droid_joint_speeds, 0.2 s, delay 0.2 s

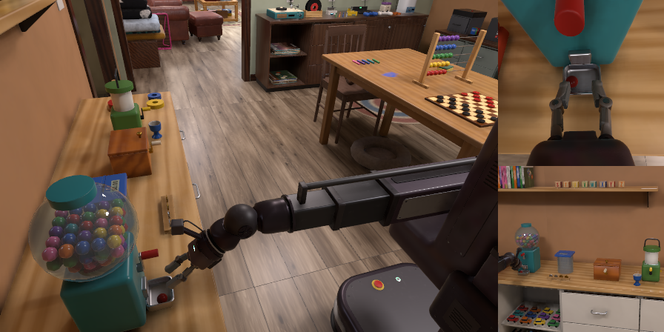R joints -88 103 77 6 -36 -5, 71 818 61, -3 81 -58, 100 1 -3, 29. Torso joints 414. Camera -377 784 638, 79 -24 -57, -29 -96 1

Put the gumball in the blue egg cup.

[0.09, 0.028, 0.029, 0.59, -0.30, -0.04, 0.59, 0.000]
